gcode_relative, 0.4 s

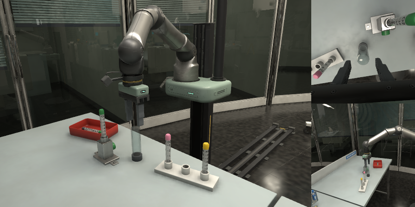R 653 275 149, -1 0 -100, -10 -99 0, 54. Camera 1100 844 425, -66 -69 -29, -72 70 -3

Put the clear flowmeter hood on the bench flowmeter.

G91 G1 X0.1 Y0.1 Z-62.6
